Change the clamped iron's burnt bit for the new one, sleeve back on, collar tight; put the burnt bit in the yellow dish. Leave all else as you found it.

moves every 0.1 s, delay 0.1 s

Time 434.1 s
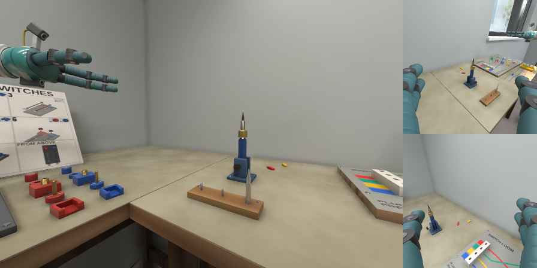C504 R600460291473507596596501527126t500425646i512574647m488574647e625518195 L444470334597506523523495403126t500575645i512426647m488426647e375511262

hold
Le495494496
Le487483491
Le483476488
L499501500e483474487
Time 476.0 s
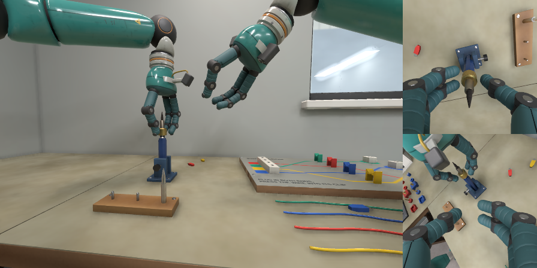C503 R507484331436573524565536567022t500480646i512519646m488519646e600479284 L475501345500600500452500412029t500524645i512477647m488478647e414457305

hold
L500500500500502500500
hold
Lt500496500i500504500m500504500
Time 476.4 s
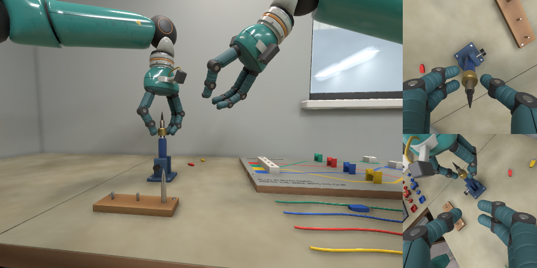C503 R507484331436573524565536567022t500480646i512519646m488519646e600479284 L475501345500600500429500430029t500524645i512477647m488478647e414458305

L500500500500499500500t500489500i500512500m500511500
L500500500500498500500t500495499i500504499m500504499
L500500500500496500500t500498500i500502500m500502500
L500500500500494500500t500498500i500501500m500501500
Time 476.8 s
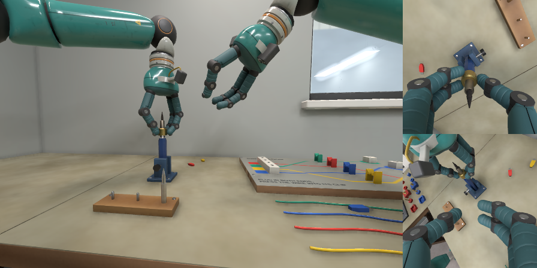C503 R507484331436573524565536567022t500480646i512519646m488519646e600479284 L475501345500600500430500428017t500518645i512484646m488484646e414458305

L500500500500490500500t500490497i500507498m500507498
L500500500500482500500t500484493i500513495m500513495
L500500500501466500500t500481491i500515494m500514494
L501499500501452500500i500513495e500494499
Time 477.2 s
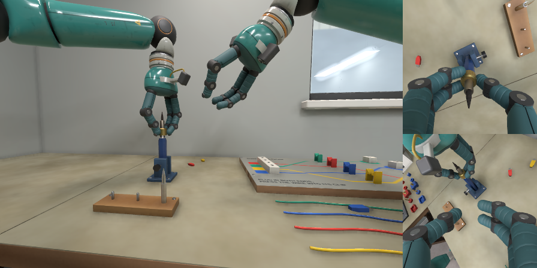C503 R507484331436573524565536567022t500480646i512519646m488519646e600479284 L475501345500600500448500415012t500515645i512486646m488486646e414458305

L501499500501445500500m500513495
L500499500500444500500
L500499500500444500500
L500499500501444500500
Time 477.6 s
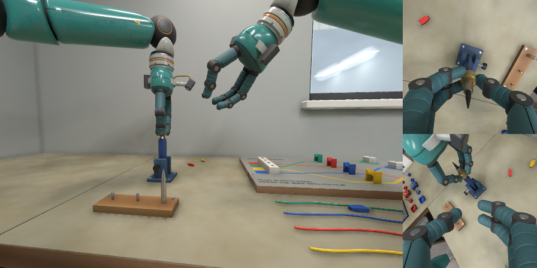C503 R507484332436573524565536567022t500480646i512519646m488519646e600479284 L475501345500600500525500403011t500515645i512487646m488486646e414457304

L500499500501443501500e501493499
L500499500500443501500
L500499500500444500500
L500499500501443500500
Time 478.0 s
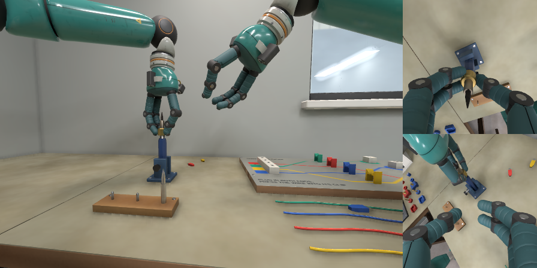C503 R507484331436573524565536567022t500480646i512519646m488519646e600479284 L476501345500600500588500453011t500515645i512487646m488486646e414454304

L500499499501443500500
L500499499500444500500
L500499499500444500500e501492499
L500499499500443501500
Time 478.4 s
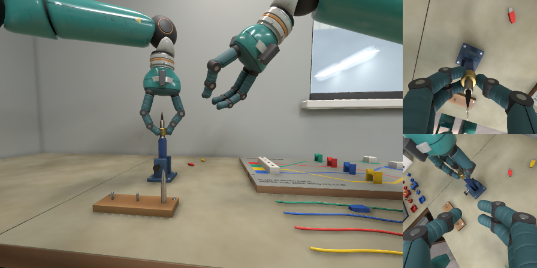C503 R507484332436573524565536567022t500480646i512519646m488519646e600479284 L476501345500600500594500534011t500515645i512487646m488487646e414453304

L500499499501443501500
L500499499501444500500
L500500499500444500500
L500500499500444500500
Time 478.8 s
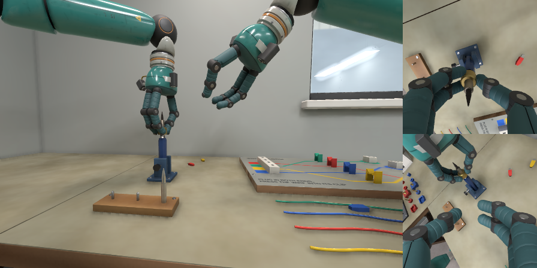C503 R507484332436573524565536567022t500480646i512519646m488519646e600479284 L476501345500600501538499592011t500515645i512487646m488487646e414451303

L500500499500444500500e500494498
L500500499500443500500
L500500500500444500500
L501500500501448500500
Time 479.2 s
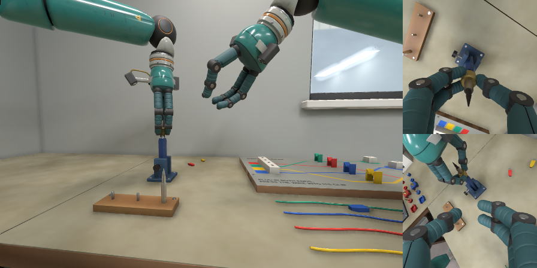C503 R507484333436573524565536566022t500480646i512519646m488519646e600479286 L475501347500600500457500590011t500515645i512487646m488487646e414449304

L501499500501467500500
L501500500500487500500
L501500500
hold
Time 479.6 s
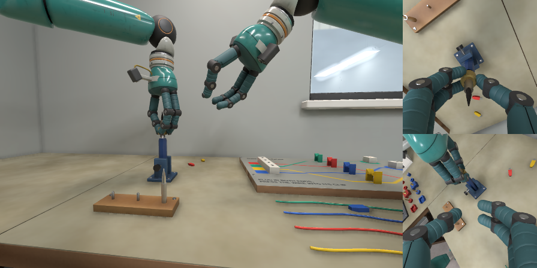C503 R507484333436573524565536566022t500480646i512519646m488519646e600479286 L476501347500600500425500566011t500515645i512487646m488487646e414448304

L501500500500498500500t500487494i500509496m500510496
L501501500500485500500t500495498i500503499m500503499
L501501500500471500500t500501500i500499500m500499500e500495498
L500501500500463500500t500502500i500498500m500498500
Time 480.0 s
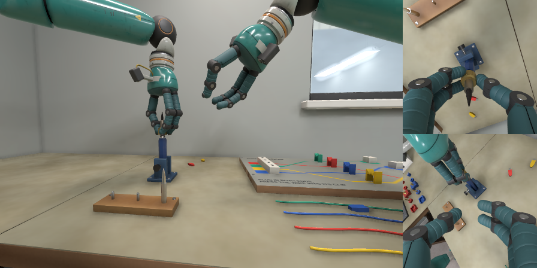C503 R507484333436573524565536566022t500480646i512519646m488519646e600479286 L476501347500600500416500554013t500516645i512486646m488486646e414448304

L500500500501462500500t500502500i500497500m500497500
L500500500501462500500t500503500i500496500m500496500
L499499500500463500500t500506500i500494500m500494500
L499496500500468500500t500505500
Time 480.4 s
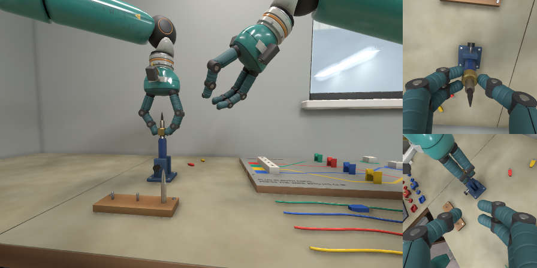C503 R507484331436573524565536567022t500480646i512519646m488519646e600479284 L475501345500600500400500501020t500520645i512483646m488483646e414446302

L500493500500476500500t500503500i500496500m500496500
L500492500500486500500
L500493500
L500492500
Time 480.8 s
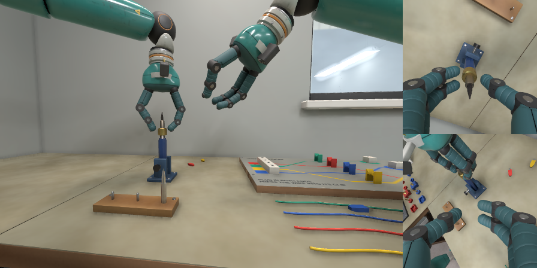C503 R507484331436573524565536567022t500480646i512519646m488519646e600479284 L475498345500600500404500471029t500524645i512478646m488478646e415444301

L500492500
L499495502
L499499504
L499500503
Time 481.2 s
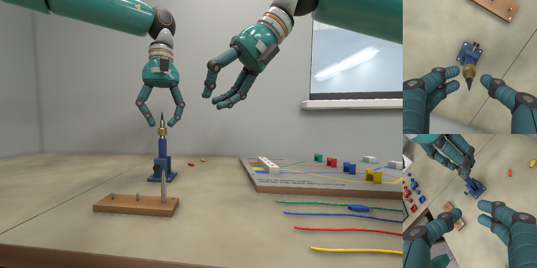C503 R507484331436573524565536567022t500480646i512519646m488519646e600479284 L475496346500600500404500472029t500524645i512478646m488478646e415443301

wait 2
L500500500
Lt500496500i500503500m500503500
Li500504500
L501500500t500496500m500504500
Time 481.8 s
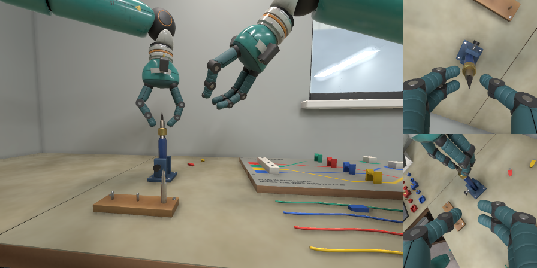C503 R507484331436573524565536567022t500480646i512519646m488519646e600479284 L475496346500600500404500472026t500522645i512479646m488479646e415443301

Lt500496500i500504500m500504500
Lt500496500i500504500
Lt500496500m500504500
Lt500496500i500504500
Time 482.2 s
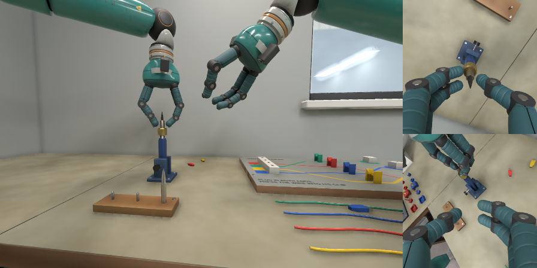C503 R507484331436573524565536567022t500480646i512519646m488519646e600479284 L475496346500600500404500472017t500517645i512484646m488483646e415443301

Lt500496500i500504500m500504500
Lt500496500i500504500
Lt500496500i500504500m500504500
Lt500496500i500504500
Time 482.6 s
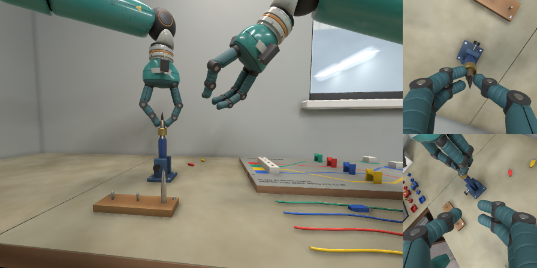C503 R507484331436573524565536567022t500480646i512519646m488519646e600479284 L475496346500600500404500472008t500512645i512488646m488487646e415443301

Lt500501500i500499500m500504500
Lt500501500m500504501
hold
Lm500505500
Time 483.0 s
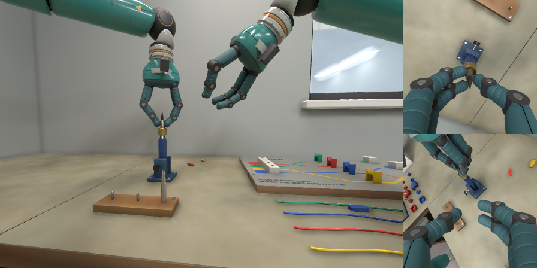C503 R507484331436573524565536567022t500480646i512519646m488519646e600479284 L475496346500600500404500472006t500513646i512487646m488491647e415443301

Lt500497499i500502500m500501499
Lt500494498i500505499m500503498
Lt500493497
Lt500494498m500502499
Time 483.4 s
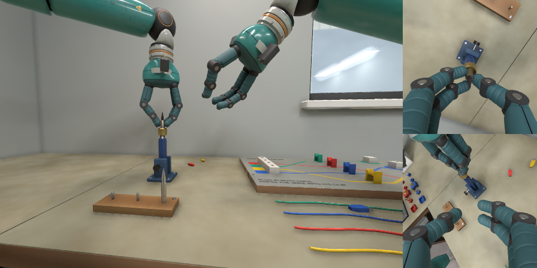C503 R507484331436573524565536567022t500480646i512519646m488519646e600479284 L475496346500600500404500472002t500511645i512488646m488495646e415443301

Li500505498
hold
Lt500496498
hold
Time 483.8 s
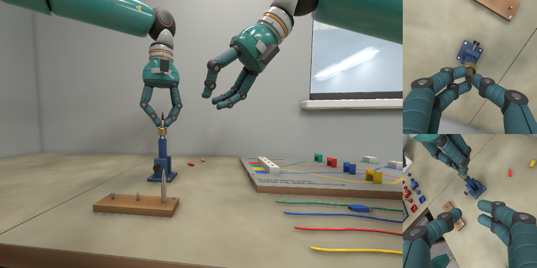C503 R507484333436573524565536566022t500480646i512519646m488519646e600479286 L475496348500600500404500472000t500510645i512488646m488496645e415443303

Lm500501500
hold
hold
L500498499
L500495499
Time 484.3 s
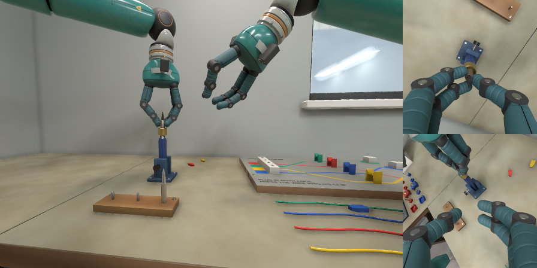C503 R507484331436573524565536567022t500480646i512519646m488519646e600479284 L475496346500600500404500472000t500510645i512489646m488497645e415443301

L500494500
L501495500
hold
L500499500
